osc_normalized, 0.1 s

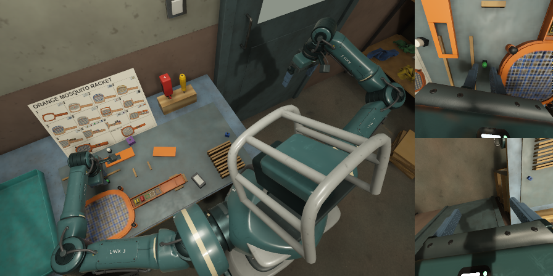R 382 -398 325, 0 0 -100, 0 100 0, 110. L 464 444 59, 0 0 -100, -98 22 0, 27. Base. Camera 28 225 989, 38 -25 -89, -48 -88 3

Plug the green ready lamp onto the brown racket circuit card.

[0.000, 0.000, 0.000, 0.000, 0.000, 0.000, -1.00, -0.005, -0.001, -0.030, 0.013, 0.003, 0.041, 0.52, 0.000, 0.000, 0.000]
